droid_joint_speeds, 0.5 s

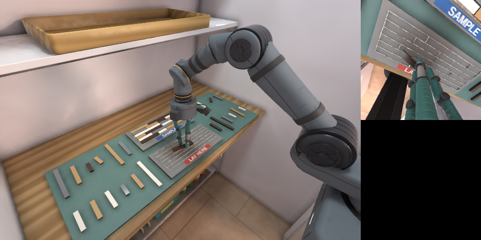R joints -3 -2 48 83 -16 66 -87, 612 51 74, -13 2 -99, 94 -31 -13, 24. Torso joints 750. Camera 256 472 612, 54 -58 -61, -71 -70 4

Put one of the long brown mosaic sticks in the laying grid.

[-0.09, -0.14, 0.04, 0.05, -0.01, -0.05, -0.26, 0.85, 0.000]
